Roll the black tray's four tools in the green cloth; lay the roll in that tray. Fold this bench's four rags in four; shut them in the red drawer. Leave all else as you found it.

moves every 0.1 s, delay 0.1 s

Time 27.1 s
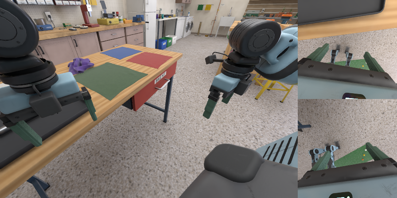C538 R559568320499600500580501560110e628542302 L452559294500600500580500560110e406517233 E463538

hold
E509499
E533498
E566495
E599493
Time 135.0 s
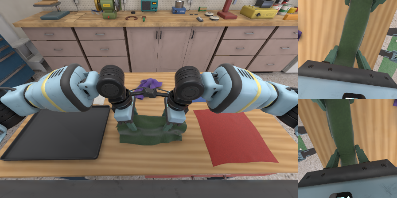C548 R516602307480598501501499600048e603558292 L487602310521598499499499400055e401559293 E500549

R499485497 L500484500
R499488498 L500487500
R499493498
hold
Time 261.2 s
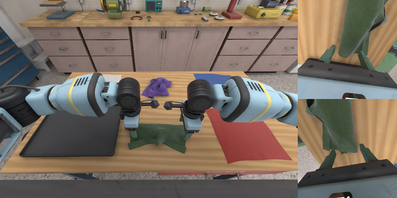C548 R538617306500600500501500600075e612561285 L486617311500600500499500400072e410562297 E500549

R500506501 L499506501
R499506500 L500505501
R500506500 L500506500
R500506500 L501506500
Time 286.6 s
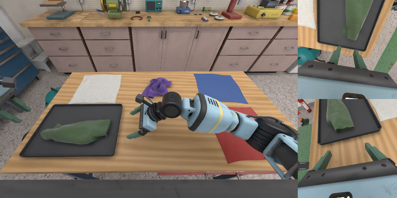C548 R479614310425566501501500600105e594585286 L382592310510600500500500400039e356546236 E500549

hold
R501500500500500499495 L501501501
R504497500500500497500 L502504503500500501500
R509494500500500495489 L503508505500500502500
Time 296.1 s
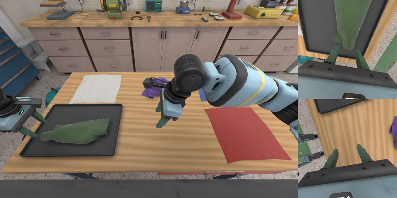C548 R509595306471596500501500600059e600558294 L391606303500600501499501400050e356548235 E500549

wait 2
L499503499
L498507498499500500497
L497510497
L497512497500500500500
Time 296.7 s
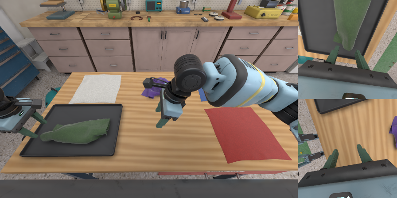C548 R509595306471596500501500600059e600558294 L391608303500600500499500400047e356548234 E500549

L497513497
L498513497
L498512498
L499512499
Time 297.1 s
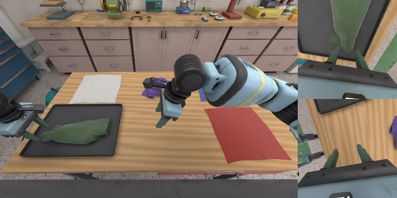C548 R509595306471596500501500600059e600558294 L390613302500600500499500400047e356549233 E500549

L500513499
L500513499
L500510500
L500508500
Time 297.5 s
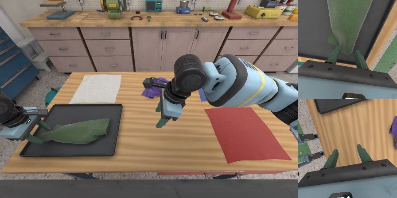C548 R509595306471596500501500600059e600558294 L389619301500600500499500400047e356550233 E500549

hold
hold
L501500500
hold
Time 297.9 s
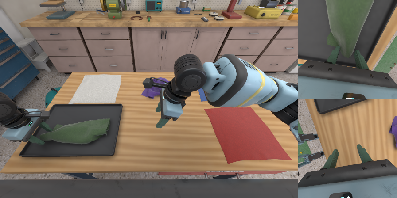C548 R509595306471596500501500600059e600558294 L389620301500600500499500400047e356550234 E500549

L500500500500500500460
L500500500500500500460
L500500500500500500460
L500500500500500500490
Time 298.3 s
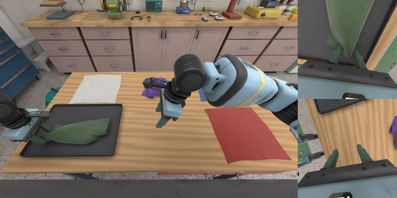C548 R509595306471596500501500600059e600558294 L390620301500600500499500400024e356550234 E500549

L500500500500500500492
L500500500500500500495
L500500500500500500492
L500500500500500500495
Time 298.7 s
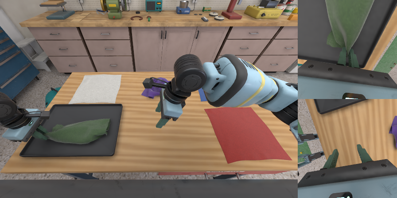C548 R509595306471596500501500600059e600558294 L390620301500600500499500400004e356550234 E500549

hold
hold
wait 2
L500498501
L500495502
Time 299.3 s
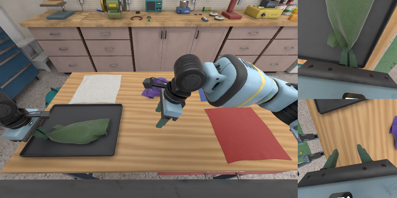C548 R509595306471596500501500600059e600558294 L390620301500600500499500400003e356550234 E500549

L500493503
L501491503
L501490503
L501489504
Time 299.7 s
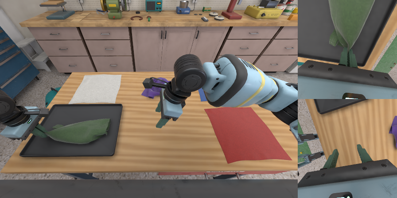C548 R509595306471596500501500600059e600558294 L390616303500600500499500400003e356550234 E500549

L501488505
L501487505
L502487505
L502487505
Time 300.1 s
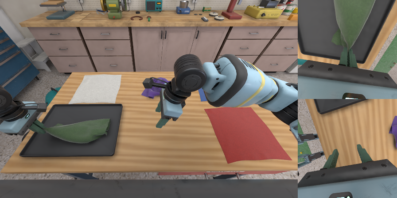C548 R509595306471596500501500600059e600558294 L390612304500600500499500400003e356550236 E500549

L501487506
L502487506
L502488505
L502488505500500499500
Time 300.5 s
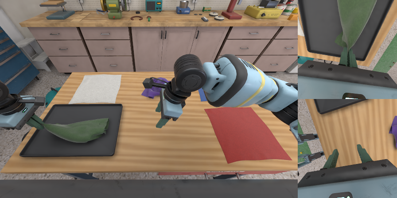C548 R509595306471596500501500600059e600558294 L391606307500600500499500400003e357550238 E500549

L503489506
L503489507501500499500
L504489507502500499500
L504488508502500498500
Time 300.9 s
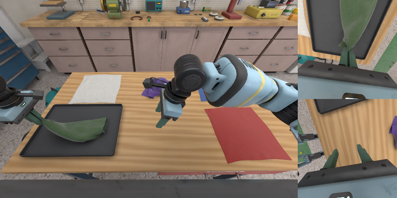C548 R509595306471596500501500600059e600558294 L392601310501600501499501400003e357550240 E500549

L505489508502500498500
L505489508503500498500
L505489508504500498500
L505488508504500497500
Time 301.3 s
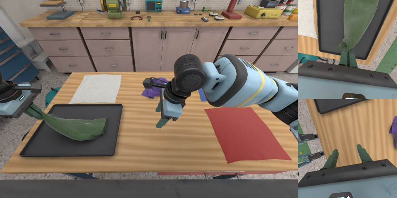C548 R509595306471596500501500600059e600558294 L395596313504600505499505400003e358550242 E500549

L506488508503500497500e500496502
L506489507503499498500
L506489507504499498500
L505489507504500497500
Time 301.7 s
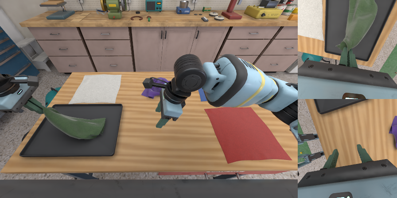C548 R509595306471596500501500600059e600558294 L397592316507599510500510401003e358549243 E500549

L505488506504500497500
L505488505504500498500
L505488505504500498500
L506487505504500498500
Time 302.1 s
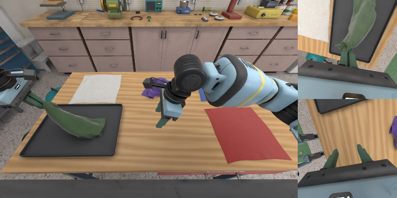C548 R509595306471596500501500600059e600558294 L399587319511598516500516401003e358549243 E500549

L506487505505500498500
L506487506505500497500
L506486505506500497500
L506485505506500498500
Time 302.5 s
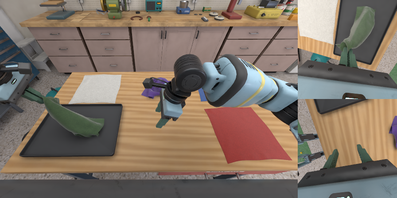C548 R509595306471596500501500600059e600558294 L402581321514596523501523403003e358548243 E500549

L506486505506500498500
L505486505506500497500
L505487504506500497500
L505488503505500498500
